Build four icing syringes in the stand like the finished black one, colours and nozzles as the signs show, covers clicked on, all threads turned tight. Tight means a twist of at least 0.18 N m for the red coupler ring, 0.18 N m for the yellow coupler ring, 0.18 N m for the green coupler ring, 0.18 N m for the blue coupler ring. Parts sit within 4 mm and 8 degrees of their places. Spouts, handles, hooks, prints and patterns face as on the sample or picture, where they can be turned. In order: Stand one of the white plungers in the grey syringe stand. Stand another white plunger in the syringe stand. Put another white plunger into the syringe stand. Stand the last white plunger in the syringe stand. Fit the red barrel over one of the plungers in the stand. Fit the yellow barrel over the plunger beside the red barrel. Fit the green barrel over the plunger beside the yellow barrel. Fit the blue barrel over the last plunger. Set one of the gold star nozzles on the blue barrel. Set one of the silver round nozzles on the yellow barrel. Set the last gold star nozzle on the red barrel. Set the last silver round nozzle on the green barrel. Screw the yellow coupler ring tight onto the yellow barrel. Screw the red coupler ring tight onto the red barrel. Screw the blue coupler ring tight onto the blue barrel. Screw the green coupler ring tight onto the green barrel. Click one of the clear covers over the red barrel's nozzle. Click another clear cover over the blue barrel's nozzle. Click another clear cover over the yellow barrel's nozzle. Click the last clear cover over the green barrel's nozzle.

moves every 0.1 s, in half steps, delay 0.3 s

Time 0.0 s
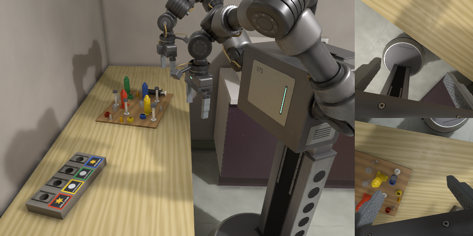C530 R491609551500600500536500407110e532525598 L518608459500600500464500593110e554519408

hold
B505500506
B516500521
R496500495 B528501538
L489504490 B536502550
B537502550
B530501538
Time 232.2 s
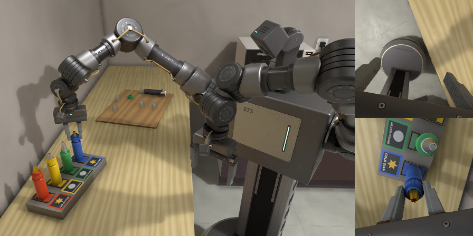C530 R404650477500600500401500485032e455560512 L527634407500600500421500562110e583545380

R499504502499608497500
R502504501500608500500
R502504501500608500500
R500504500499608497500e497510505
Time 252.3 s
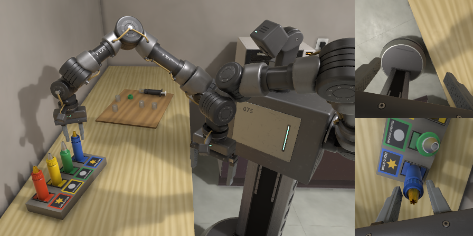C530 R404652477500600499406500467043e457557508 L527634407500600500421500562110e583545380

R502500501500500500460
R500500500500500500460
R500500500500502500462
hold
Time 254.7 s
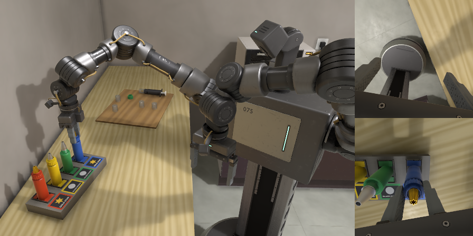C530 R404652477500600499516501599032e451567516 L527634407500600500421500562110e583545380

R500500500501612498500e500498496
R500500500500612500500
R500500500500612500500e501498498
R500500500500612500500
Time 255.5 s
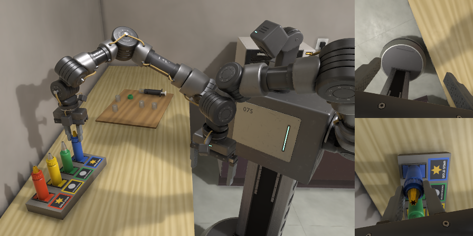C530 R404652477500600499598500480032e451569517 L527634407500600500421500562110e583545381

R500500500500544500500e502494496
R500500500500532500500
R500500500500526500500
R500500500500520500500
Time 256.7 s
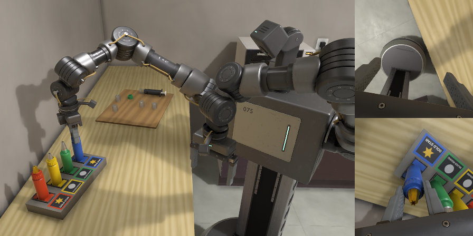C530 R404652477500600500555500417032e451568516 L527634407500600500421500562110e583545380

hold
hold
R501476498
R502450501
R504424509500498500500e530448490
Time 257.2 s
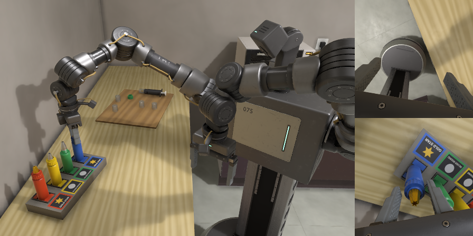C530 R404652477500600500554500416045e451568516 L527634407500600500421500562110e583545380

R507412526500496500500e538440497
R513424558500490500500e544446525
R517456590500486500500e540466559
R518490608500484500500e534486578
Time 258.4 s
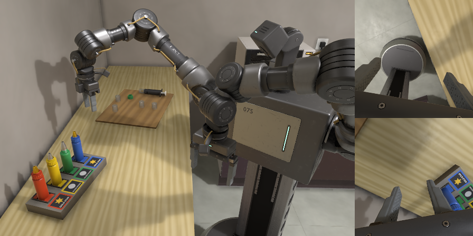C530 R411638517500600499571499429045e469557543 L527634407500600500421500562110e583545380

R520524609502484501500
R521524612502482501500
R521524612503482499500
R521524612503484499500
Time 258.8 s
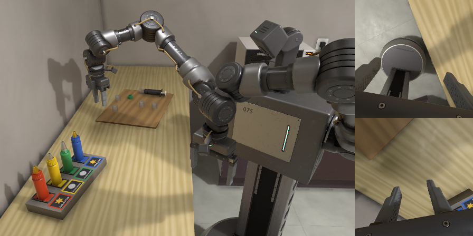C530 R415643540500600499579499439045e476560556 L527634407500600500421500562110e583545380

R520526609502484501500
R520526609502482501500
R521524612502482501500
R519524611502484501500
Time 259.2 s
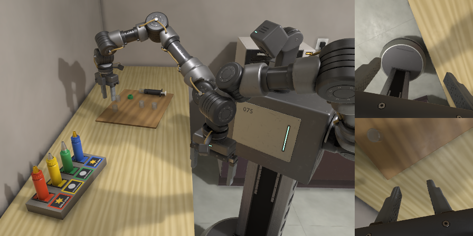C530 R420649564500600499586499449045e481563563 L527634407500600500421500562110e583545380

R520526609502484501500
R521526612502482501500
R521524612500482500500
R520526609500484500500
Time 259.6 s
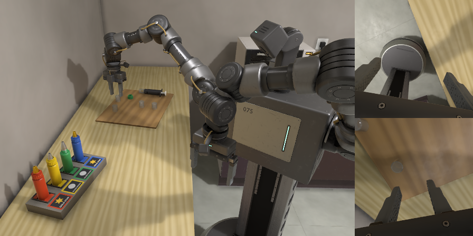C530 R424654587500600499592500460045e483566568 L527634407500600500421500562110e583545380

R520528609503484499500
R519534604502484501500
R518540597502486501500
R514544577502490501500
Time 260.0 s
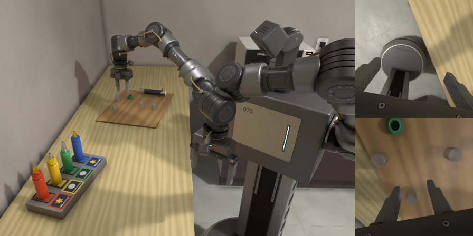C530 R428660610500600499596500472045e480574571 L527634407500600500421500562110e583545380

R508542554502492501500
R504532531
R503518515502498501500
R501508507
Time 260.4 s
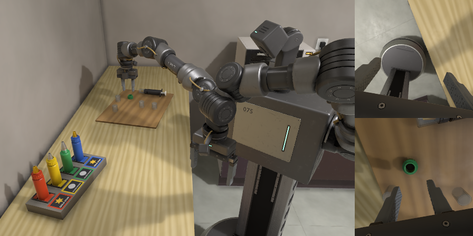C530 R432668630500600500598500482045e476590574 L527634407500600500421500562110e583545380

hold
R500500500
hold
hold
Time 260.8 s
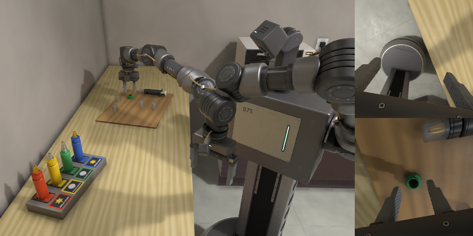C530 R433672635499600500599501485045e475597575 L527634407500600500421500562110e583545380

R501512498
R501524498
R498534499499500497500
R498534499
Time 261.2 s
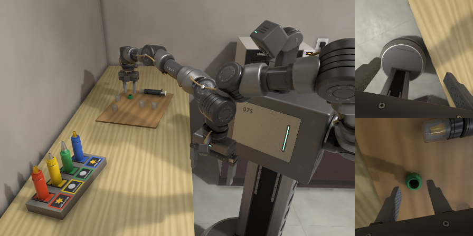C530 R433673635499600500599501485045e475597575 L527634407500600500421500562110e583545380

R498528499
R500516500
hold
hold
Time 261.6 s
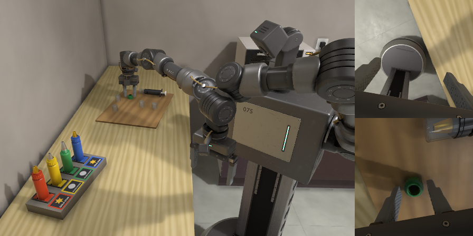C530 R432679634501600500599499485045e474602576 L527634407500600500421500562110e583545380

hold
R502500501500500500460
R502500501500500500460
R501498498499500502460
R501498498499500502460
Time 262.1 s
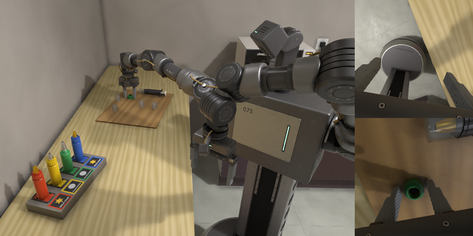C530 R432681634501600500599499485045e474603576 L527634407500600500421500562110e583545381

R500500500500500500490
R500500500500500500490
R500500500500500500490
hold
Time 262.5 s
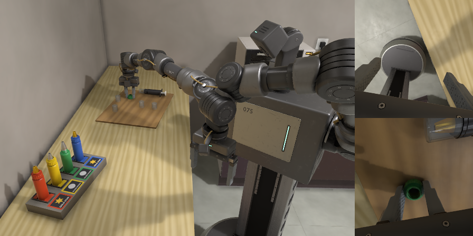C530 R433681634500600500599500485032e475603576 L527634407500600500421500562110e583545381

hold
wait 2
R498478490500494500500
R498456479500486500500
R495436457500472500500
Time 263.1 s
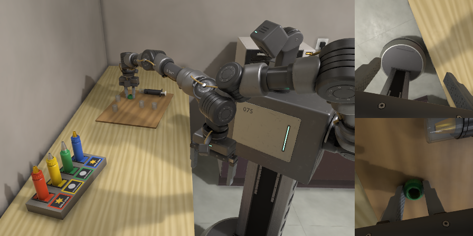C530 R432681635500600500599500485032e474603576 L527634407500600500421500562110e583545381

R489430434500458500500
R483440410500444500500
R479456397500436500500
R479470392497432501500
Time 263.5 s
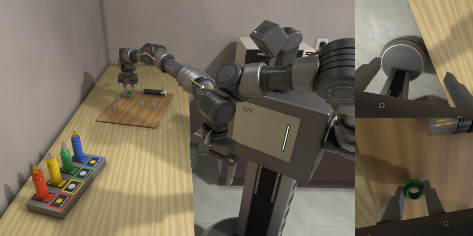C530 R432674630500600500600500495032e476593575 L527634407500600500421500562110e583545381

R480474391497430501500e506424458
R480474391497430501500
R480472391498430499500
R480474391498430499500
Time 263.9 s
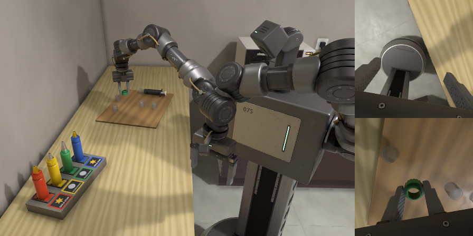C530 R428663610500600501593499538032e479572568 L527634407500600500421500562110e583545381

R479474392497430501500
R481474393497432501500
R481472393499432502500
R481474393500432500500
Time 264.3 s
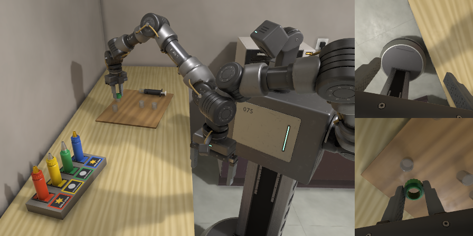C530 R423658587501600501562499578032e478559558 L527634407500600500421500562110e583545381

R479474392498430499500
R479474392498430499500
R481472393498432499500
R481472393498432499500
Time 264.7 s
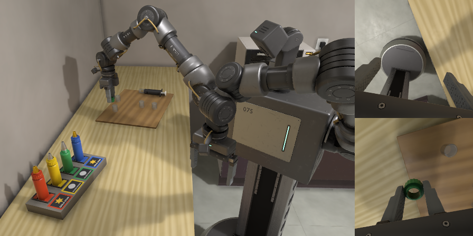C530 R419653565500600501517499599032e477550545 L527634407500600500421500562110e583545381

R481474393499432502500e494482450
R479474392499430502500e497490467
R479474392498430499500e492496476
R480474395498432499500e489500474
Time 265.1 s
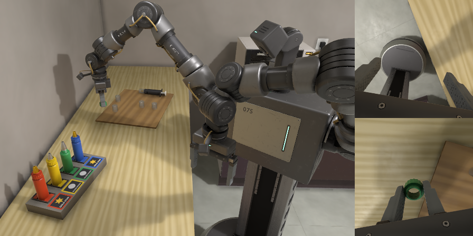C530 R415647543501600500467500594032e474544531 L527634407500600500421500562110e583545381

R480474395500432500500e486502470
R479472392500430500500e482506466
R479472392500432500500e480508460
R479474392500432500500e479510453
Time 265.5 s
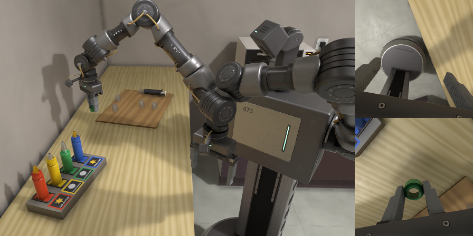C530 R411642520500600500426500567032e473543524 L527634407500600500421500562110e583545380

R479478392498430499500e477512448
R479484392498430499500e474516442
R480492391500430500500e471524438
R480504395499432502500e469530437
